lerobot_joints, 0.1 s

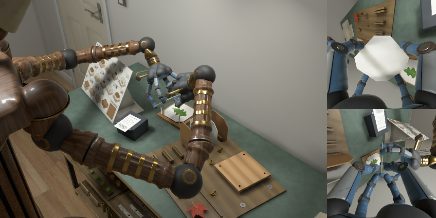R joints 58 68 -70 107 99 -77 8, 693 -154 271, 13 69 -71, 76 39 52, 26, tips 0 -23 179, 23 0 179, 0 23 179, -23 0 179. L joints 31 68 -75 87 101 -73 -4, 717 -60 186, -13 -69 -71, -64 61 -48, 136, tips 0 80 179, 78 1 179, 0 -76 179, -78 1 179. Torso joints 292. Base. Camera -179 -1156 1193, 49 63 -60, 76 -64 -5
{"right_j1.pos": 57.6, "right_j2.pos": 68.3, "right_j3.pos": -70.3, "right_j4.pos": 107.1, "right_j5.pos": 99.0, "right_j6.pos": -76.8, "right_j7.pos": 7.7, "right_grip.pos": 13, "right_thumb_x.pos": 0.0, "right_thumb_y.pos": -22.9, "right_thumb_z.pos": 179.0, "right_index_x.pos": 22.9, "right_index_y.pos": 0.5, "right_index_z.pos": 179.0, "right_middle_x.pos": 0.1, "right_middle_y.pos": 22.9, "right_middle_z.pos": 178.7, "right_ring_x.pos": -22.8, "right_ring_y.pos": 0.0, "right_ring_z.pos": 178.8, "left_j1.pos": 31.4, "left_j2.pos": 68.4, "left_j3.pos": -75.1, "left_j4.pos": 87.3, "left_j5.pos": 101.4, "left_j6.pos": -73.3, "left_j7.pos": -4.0, "left_grip.pos": 70, "left_thumb_x.pos": 0.0, "left_thumb_y.pos": 79.9, "left_thumb_z.pos": 179.0, "left_index_x.pos": 77.9, "left_index_y.pos": 0.5, "left_index_z.pos": 178.8, "left_middle_x.pos": 0.0, "left_middle_y.pos": -76.0, "left_middle_z.pos": 178.8, "left_ring_x.pos": -77.6, "left_ring_y.pos": 0.8, "left_ring_z.pos": 178.9, "t1.pos": 292.2, "forward.pos": 0.0, "left.pos": 0.0, "turn_left.pos": 0.0}

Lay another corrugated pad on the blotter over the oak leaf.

{"right_j1.pos": 61.6, "right_j2.pos": 67.1, "right_j3.pos": -69.5, "right_j4.pos": 106.7, "right_j5.pos": 100.7, "right_j6.pos": -79.6, "right_j7.pos": -13.4, "right_grip.pos": 13, "right_thumb_x.pos": 0.0, "right_thumb_y.pos": -23.1, "right_thumb_z.pos": 178.7, "right_index_x.pos": 23.6, "right_index_y.pos": 0.4, "right_index_z.pos": 179.3, "right_middle_x.pos": 0.2, "right_middle_y.pos": 23.0, "right_middle_z.pos": 179.0, "right_ring_x.pos": -22.9, "right_ring_y.pos": 0.1, "right_ring_z.pos": 178.8, "left_j1.pos": 30.3, "left_j2.pos": 72.5, "left_j3.pos": -78.7, "left_j4.pos": 85.5, "left_j5.pos": 99.3, "left_j6.pos": -74.2, "left_j7.pos": 6.7, "left_grip.pos": 62, "left_thumb_x.pos": 0.0, "left_thumb_y.pos": 77.0, "left_thumb_z.pos": 179.1, "left_index_x.pos": 69.7, "left_index_y.pos": 0.0, "left_index_z.pos": 178.8, "left_middle_x.pos": 0.0, "left_middle_y.pos": -68.9, "left_middle_z.pos": 178.7, "left_ring_x.pos": -69.7, "left_ring_y.pos": -0.2, "left_ring_z.pos": 178.8, "t1.pos": 292.3, "forward.pos": 0.1, "left.pos": 0.1, "turn_left.pos": 0.0}
